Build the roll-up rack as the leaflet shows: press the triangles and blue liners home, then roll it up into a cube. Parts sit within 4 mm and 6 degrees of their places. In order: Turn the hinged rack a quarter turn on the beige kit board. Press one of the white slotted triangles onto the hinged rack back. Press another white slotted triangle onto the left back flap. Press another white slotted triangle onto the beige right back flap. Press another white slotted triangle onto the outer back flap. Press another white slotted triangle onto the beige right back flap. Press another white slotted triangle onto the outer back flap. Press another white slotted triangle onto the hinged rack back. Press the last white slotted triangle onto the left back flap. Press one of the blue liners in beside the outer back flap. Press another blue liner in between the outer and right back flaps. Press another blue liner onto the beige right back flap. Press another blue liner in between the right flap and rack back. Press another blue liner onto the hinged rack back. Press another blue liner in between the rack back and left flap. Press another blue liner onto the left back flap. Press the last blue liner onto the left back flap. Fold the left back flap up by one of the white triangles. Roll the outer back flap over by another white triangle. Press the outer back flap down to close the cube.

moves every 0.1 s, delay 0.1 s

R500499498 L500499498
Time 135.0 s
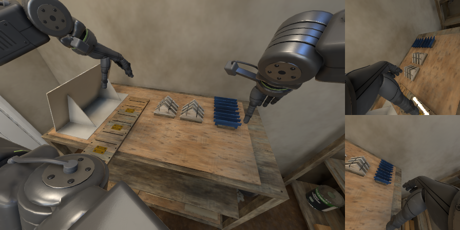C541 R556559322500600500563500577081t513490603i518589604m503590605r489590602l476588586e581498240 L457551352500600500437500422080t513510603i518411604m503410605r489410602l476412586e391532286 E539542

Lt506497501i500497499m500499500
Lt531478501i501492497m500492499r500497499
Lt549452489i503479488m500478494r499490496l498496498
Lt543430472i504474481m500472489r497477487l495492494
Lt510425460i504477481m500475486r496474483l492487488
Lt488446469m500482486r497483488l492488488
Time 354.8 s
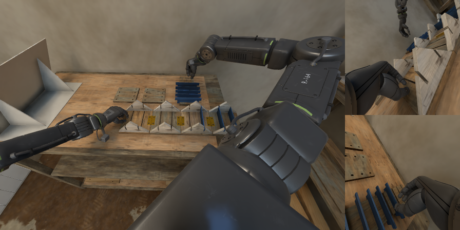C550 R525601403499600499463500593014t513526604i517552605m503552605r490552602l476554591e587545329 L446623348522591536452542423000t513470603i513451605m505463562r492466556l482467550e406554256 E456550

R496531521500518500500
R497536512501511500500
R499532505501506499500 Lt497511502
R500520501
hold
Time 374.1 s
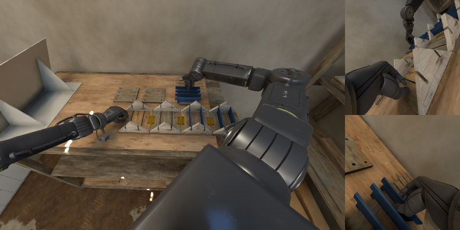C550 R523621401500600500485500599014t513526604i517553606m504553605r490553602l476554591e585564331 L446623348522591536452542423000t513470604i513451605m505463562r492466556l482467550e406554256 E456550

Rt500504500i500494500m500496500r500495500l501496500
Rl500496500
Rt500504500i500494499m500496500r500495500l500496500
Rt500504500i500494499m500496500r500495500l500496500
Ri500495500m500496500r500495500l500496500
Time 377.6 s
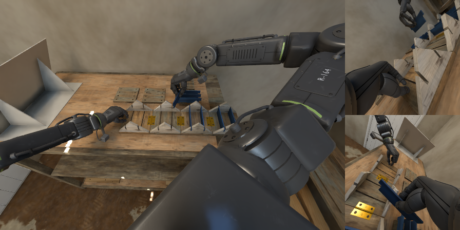C550 R507598361499600495403500523000t513531605i518543606m504543604r489540603l477541591e591534322 L446623349522591536452542423000t513469605i513451605m505463562r492466556l482467550e405554256 E456550

R489501471499476501500
R490507474499478500500 Lt497513501
R491514478499481500500
R494520485499488500500 Lt497513502
R497521492i499495498r501497498
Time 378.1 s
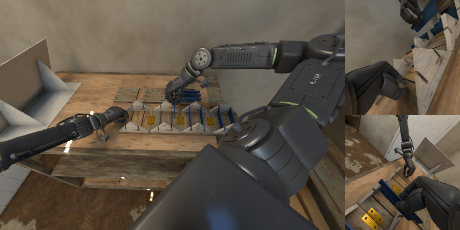C550 R503600350500600494401499490000t513531605i518543606m504543604r489540603l477541591e590541325 L446624349522591536452542423000t513470604i513451605m505463562r492466556l482467550e406555256 E456550

R499515496
R499508498
hold
hold
Lt497512502
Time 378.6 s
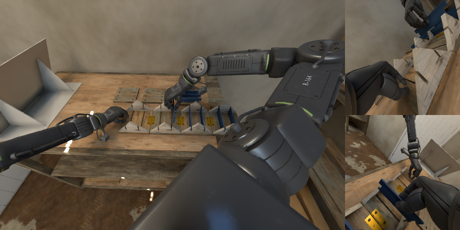C550 R502606348500600493401499485000t513531605i517543606m504543604r490540602l477541591e589544327 L446624349522591536452542423000t513470604i513451605m505463562r492466556l482467550e405555256 E456550

Lt497512503
hold
Lt497511503
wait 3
R498503500499502497500
R496506500498504495500 Lt497513501
R496508500497504495500
R497508501497503497500
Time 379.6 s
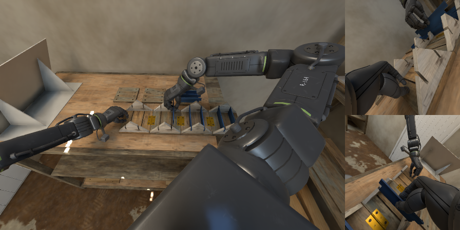C550 R501607348503600491401502487000t513531605i517543606m504543604r490540602l477541591e588545328 L446623349522591536452542423000t513470604i513451605m505463562r492466556l482467550e406554256 E456550

R499507500
R500505499
R500503500
R500501501
R500501501502500500500
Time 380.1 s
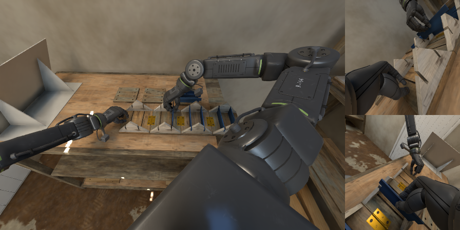C550 R501610348505599489401503489000t513531605i517543606m504543604r490540602l477541591e588548329 L446624349522591536452542423000t513470604i513451605m505463562r492466556l482467550e406555256 E456550

R499502499505500500500
R500503497506500500500
R500504497507500500500
R500506497
R500507498
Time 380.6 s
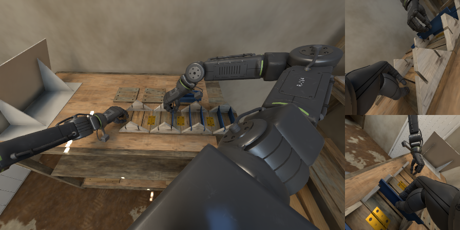C550 R501611348505600496401504489000t513531605i517543606m504543604r490540602l477541591e588547329 L446624349522591536452542423000t513470604i513451605m505463562r492466556l482467550e406555256 E456550

R499506499
R499504499
R499502499 Lt497512503
R500501499
hold
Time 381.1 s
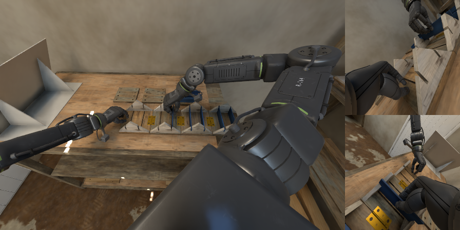C550 R501613348505600497401504489000t513531605i517543606m504543604r490540602l477541591e588547329 L446623349522591536452542423000t513470604i513451605m505463562r492466556l482467550e406555256 E456550

Rt501513495i500494497r500499499
hold
hold
hold
hold
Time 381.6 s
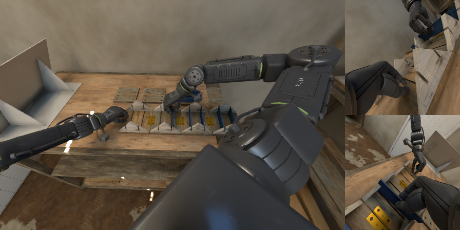C550 R501613348505600497401504489000t513531604i518543606m504543604r489541602l477541591e588547329 L446623349522591536452542423000t513469605i513451605m505463562r492466556l482467550e406554256 E456550

Lt497513501
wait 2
R498502499500502497500
R496504498501505494500 Lt497513502
R496504499501505494500
R496503499
R497502499
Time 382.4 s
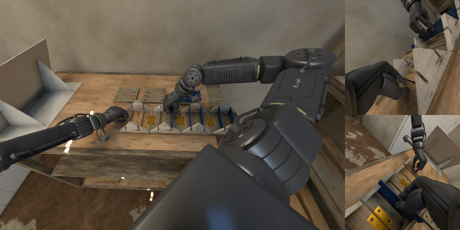C550 R500614348509600497401509493000t513531604i518543606m504543604r489541602l477541591e587550330 L446623349522591536452542423000t513470604i513451605m505463562r492466556l482467550e406555256 E456550

R496501499
R497501499
R498502499
R500505499500499503500
R501507499500499505500
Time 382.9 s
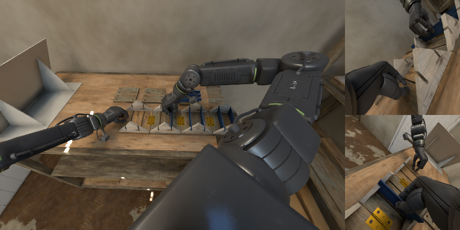C550 R499615348510599497401510494000t513530604i518543606m504543604r489541602l477541591e586552330 L446623349522591536452542423000t513470604i513451605m505463562r492466556l482467550e405555256 E456550

R501508499501500506500
R501508500501500505500
R500507499
R500506499
R500505499
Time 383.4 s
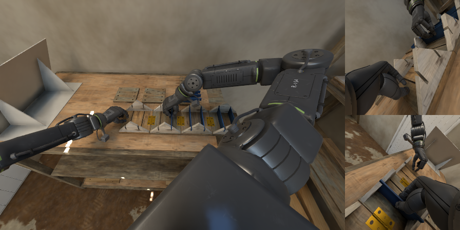C550 R500618348504600498400504493000t513530604i518543606m504543604r489541602l477541591e587550330 L446623349522591536452542423000t513470604i513451605m505463562r492466556l482467550e406555256 E456550

R500504499
R500503499
hold
hold
Lt498512502
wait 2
Rt503525489i499488494m500497498r501496498
R499501499t506539475i498479488m501492495r501494497
R499504499t509546463i496474482m501489493r502493496
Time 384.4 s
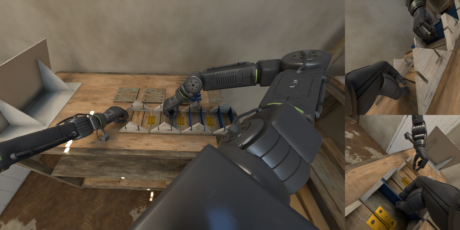C550 R500620348503600498400503493000t513531604i519543606m504543604r489541602l477541591e587550330 L446624349522591536452542423000t513470604i513451605m505463562r492466556l482467550e406555256 E456550

R500508498m500491495
R499510499t508546464i496472482m500489495l500499500
R499512499r500494497
Rm499489494r500496497
Lt498512503
